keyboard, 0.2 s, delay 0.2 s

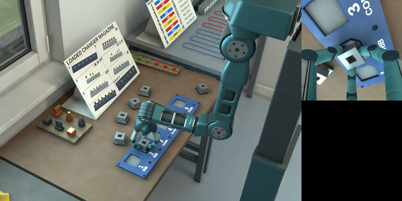R 32 1228 1226, -2 100 0, 1 0 -100, 38, tips 0 -29 151, 21 12 150, -25 15 152. Base. Camera 1264, 3 63 77, 100 -5 0

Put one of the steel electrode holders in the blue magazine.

> f1 x15 thumb 0 -2 2 index 3 2 2 middle -3 2 3
